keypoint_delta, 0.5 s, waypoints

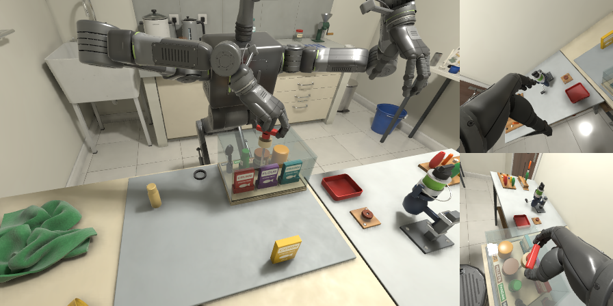R 115 338 522, 11 97 19, 87 0 -50, 59, tips 15 8 125, 24 83 126, 6 82 125, -11 43 56, -22 42 51. L 444 224 585, 0 100 0, -31 0 95, 96, tips 15 12 123, 21 -106 124, 4 -106 125, -13 -107 122, -28 -104 102. Base. Camera 550, 2 64 77, 100 -2 0

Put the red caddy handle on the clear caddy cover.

R491502508550500498486500470t501518499i499491499m500491498r500500500l501500500 L500500499499500501499501501 B499500500
